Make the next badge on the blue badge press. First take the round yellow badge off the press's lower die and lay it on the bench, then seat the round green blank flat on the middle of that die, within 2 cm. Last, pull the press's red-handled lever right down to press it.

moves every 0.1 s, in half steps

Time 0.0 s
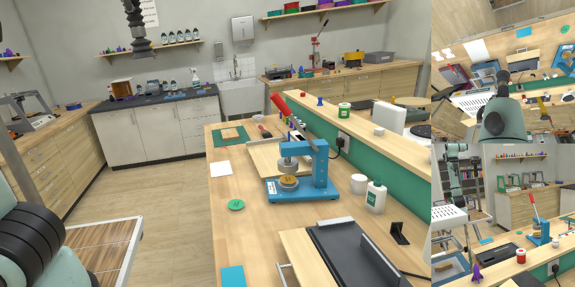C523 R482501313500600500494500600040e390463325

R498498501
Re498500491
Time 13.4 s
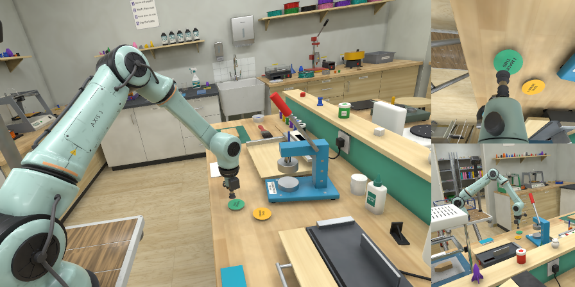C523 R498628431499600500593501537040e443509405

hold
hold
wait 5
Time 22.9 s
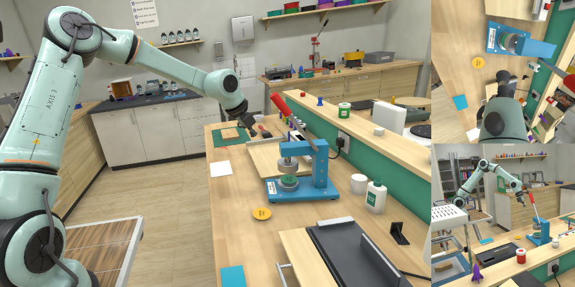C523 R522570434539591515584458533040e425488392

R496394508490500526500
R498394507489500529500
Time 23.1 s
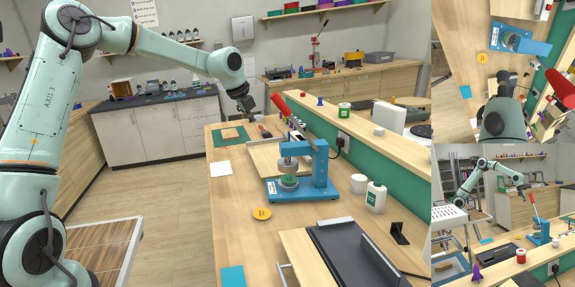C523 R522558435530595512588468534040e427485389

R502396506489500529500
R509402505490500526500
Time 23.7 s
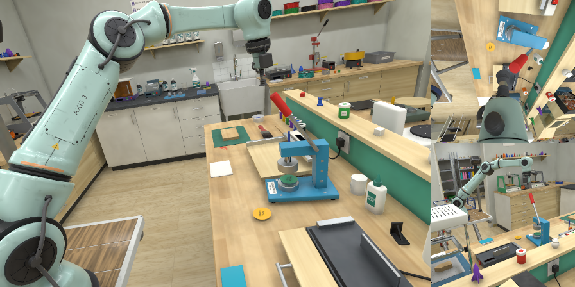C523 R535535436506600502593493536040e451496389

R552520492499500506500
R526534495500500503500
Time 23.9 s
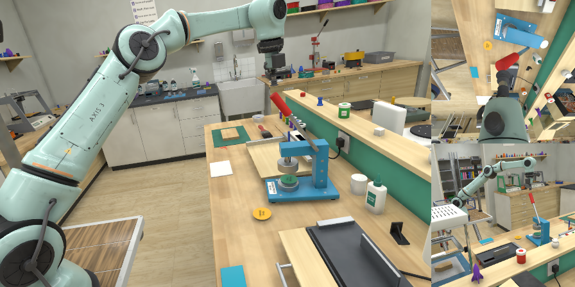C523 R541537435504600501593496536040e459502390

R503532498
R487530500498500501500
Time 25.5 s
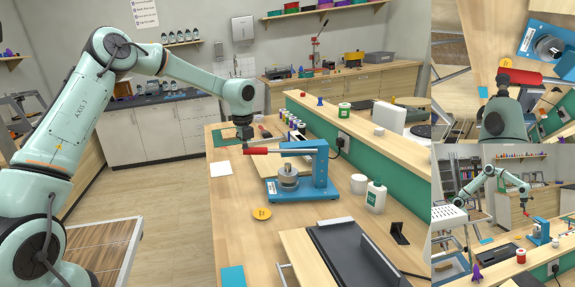C523 R515588438501600500593499536040e439500399

R503530498
R503526498
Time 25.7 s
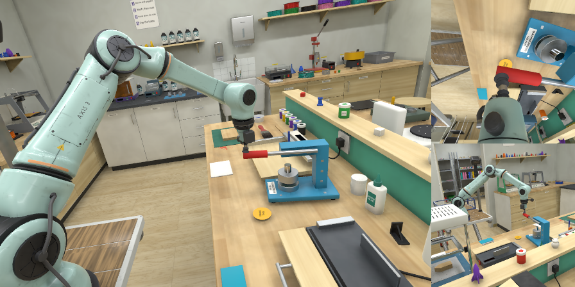C523 R515591438500600500593500536040e440501400

R503526498
R503524498
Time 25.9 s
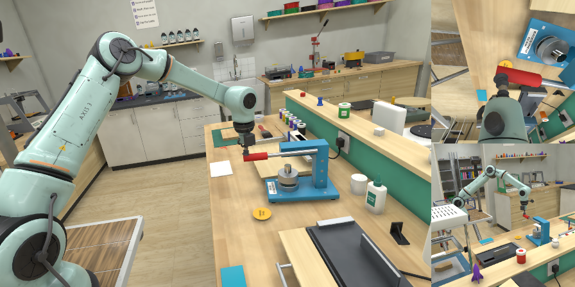C523 R515594438500600500593499536040e441502401

R503518498
R505518496498500501500
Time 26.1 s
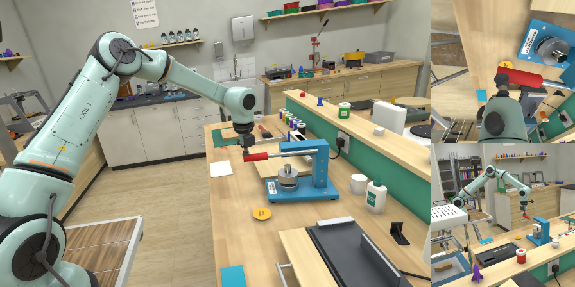C523 R515594438501600500593499537040e441502401

hold
hold
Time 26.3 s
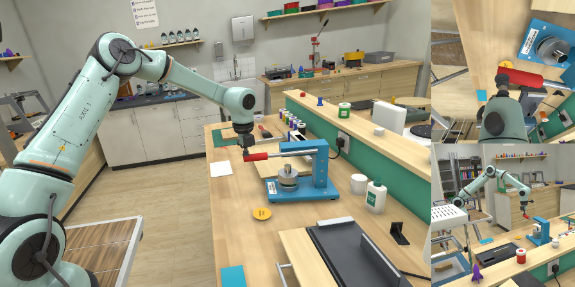C523 R515594438501600500593499537040e440502401

R506494498
R506468498
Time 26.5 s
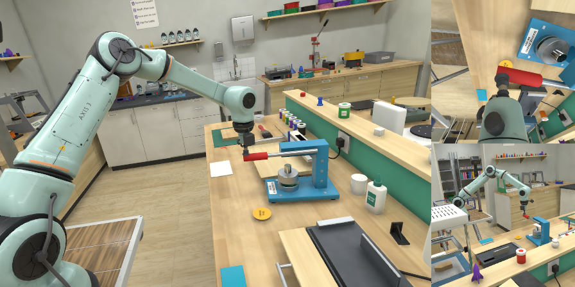C523 R515592438501600500593499537040e440502401

R506436498
R508412497
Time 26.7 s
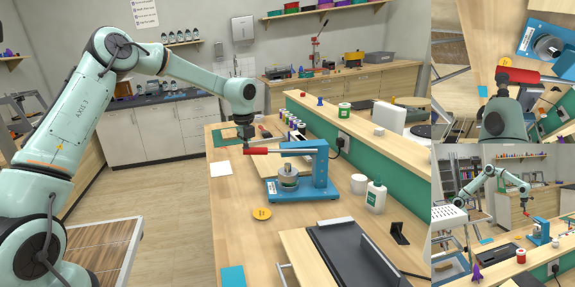C523 R516584438500600500593500536040e440499399

R516404498
R523404497e507484482
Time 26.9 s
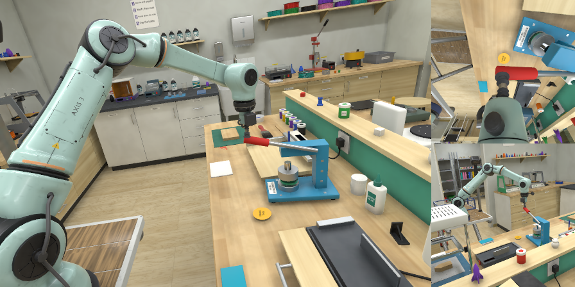C523 R518574438500600500593500536040e440496396

R532406496e515492486
R542410495
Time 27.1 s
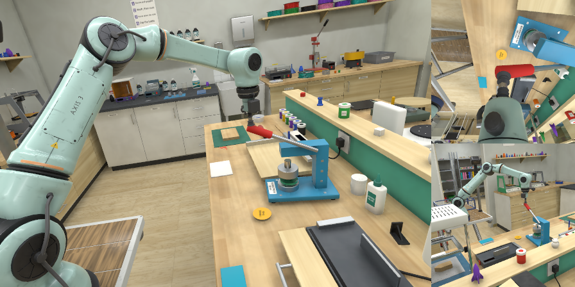C523 R522564437500600500593500536040e441495394

R551414494
R558420493
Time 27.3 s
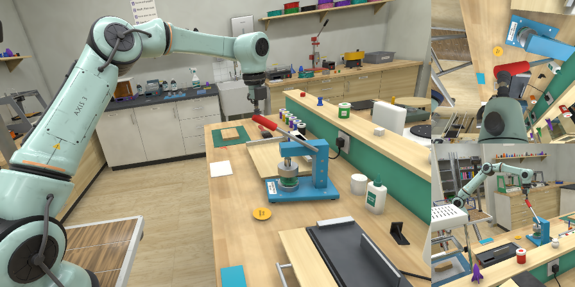C523 R528555437500600500593500536040e445496393

R558432493502500499500
R555444493500500497500
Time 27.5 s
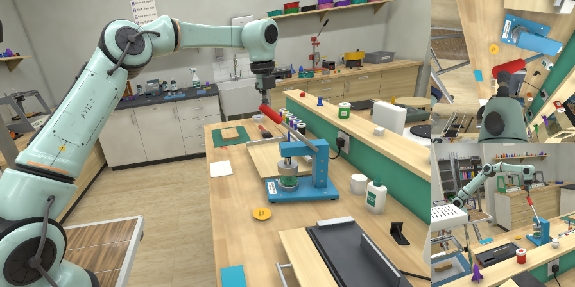C523 R534548436500600500593500536040e450498392

R547456492502500496500
R538466493502500496500
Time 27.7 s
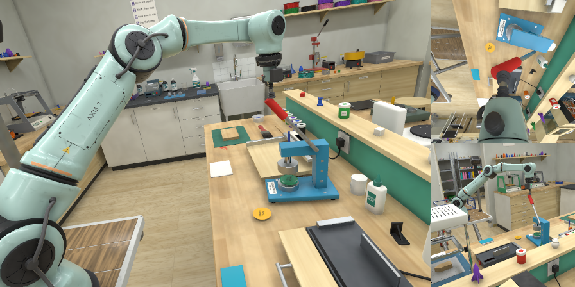C523 R539544436502600501593498536040e455501391

R526464495
R514460495500500497500
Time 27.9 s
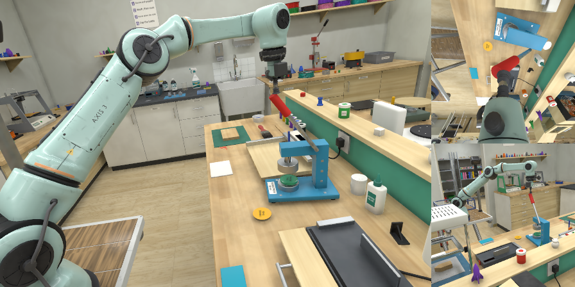C523 R542541435503600501593497536040e459503391

R490450490
R465442484
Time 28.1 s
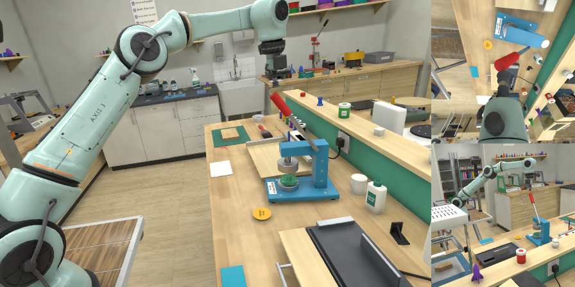C523 R540535434503600501593497536040e458502390

R439454477
R423474469
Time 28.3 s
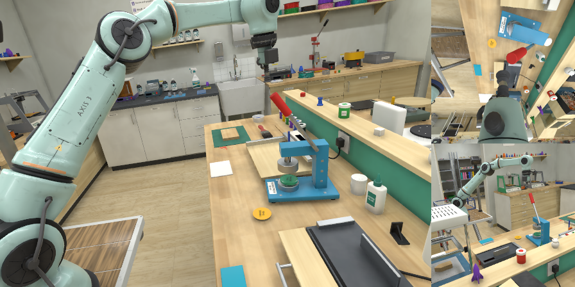C523 R533531431503600501593497536040e452495388

R432486471
R453492478
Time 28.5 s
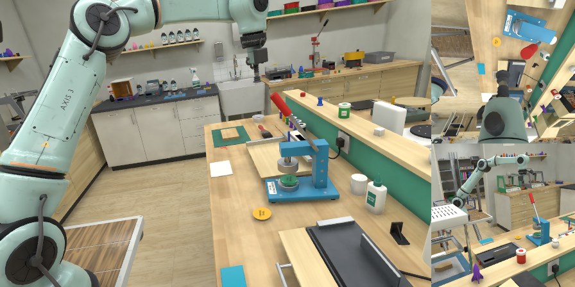C523 R526530429503600501593496536040e443488384

R476494488
R490496497
